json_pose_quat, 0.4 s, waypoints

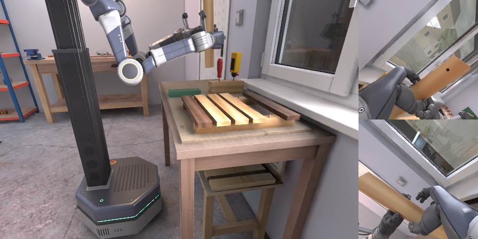R 564 -29 1078, -1 100 0, 100 1 7, 60, tips 15 10 124, 24 85 125, 6 85 125, -10 40 66, -21 40 59. L 562 4 1117, 0 -100 0, -100 0 -9, 43, tips 15 -17 124, 24 -75 125, 6 -75 125, -10 -43 56, -22 -42 51. Base. Camera 249 -1036 1065, 13 91 -39, 99 -15 -2
{"right": {"position": [0.564, -0.029, 1.078], "rotation": [0.483, -0.482, -0.520, -0.515], "gripper": 0.060, "thumb": [0.015, 0.010, 0.124], "index": [0.024, 0.085, 0.125], "middle": [0.006, 0.085, 0.125], "ring": [-0.010, 0.040, 0.066], "little": [-0.021, 0.040, 0.059]}, "left": {"position": [0.562, 0.004, 1.117], "rotation": [0.478, 0.478, -0.522, 0.521], "gripper": 0.043, "thumb": [0.015, -0.017, 0.124], "index": [0.024, -0.075, 0.125], "middle": [0.006, -0.075, 0.125], "ring": [-0.010, -0.043, 0.056], "little": [-0.022, -0.042, 0.051]}, "base": [0.000, 0.000, 0.000]}

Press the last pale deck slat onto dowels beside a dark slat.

{"right": {"position": [0.565, -0.012, 1.078], "rotation": [0.483, -0.482, -0.521, -0.513], "gripper": 0.047, "thumb": [0.015, 0.017, 0.124], "index": [0.024, 0.077, 0.125], "middle": [0.007, 0.077, 0.125], "ring": [-0.010, 0.041, 0.065]}, "left": {"gripper": 0.028, "thumb": [0.017, -0.036, 0.121], "index": [0.023, -0.065, 0.123], "middle": [0.006, -0.065, 0.122], "ring": [-0.010, -0.043, 0.055]}}
